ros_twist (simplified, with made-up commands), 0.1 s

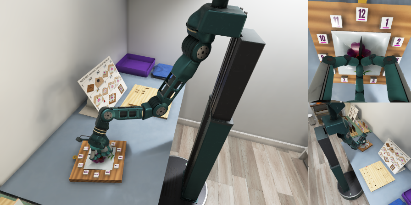R 445 307 46, 0 1 -100, -24 -97 -1, 7, tips 0 -11 136, 11 6 136, -10 6 136. Base. Camera 118 841 857, 12 -79 -60, -97 -21 9

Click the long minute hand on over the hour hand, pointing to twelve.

twist: {linear: {x: 0.001, y: 0.001, z: -0.039}, angular: {x: 0.00, y: 0.00, z: 0.00}}
gripper: {position: 0.000}
thumb: {thumb_x: 0.000, thumb_y: 0.000, thumb_z: 0.000}
index: {index_x: 0.000, index_y: 0.000, index_z: 0.000}
middle: {middle_x: 0.000, middle_y: 0.000, middle_z: 0.000}
cmd_vel: {linear: {x: 0.000, y: 0.000}, angular: {z: 0.00}}
